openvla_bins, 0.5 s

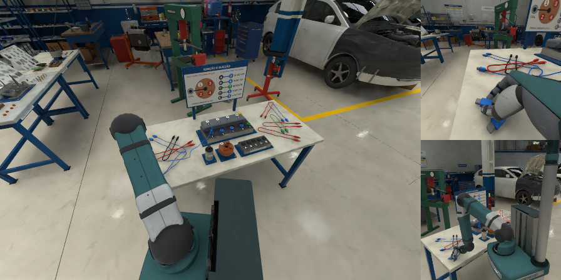R -373 234 919, -63 47 62, 17 -69 70, 5, tips 15 33 124, 16 62 125, 7 44 66. Base. Head -85 45. Camera 1628, 0 -71 -71

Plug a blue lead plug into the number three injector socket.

129 130 129 141 108 180 0 127 131 127 128 126 127 127 129 126 128 128 128 128 128
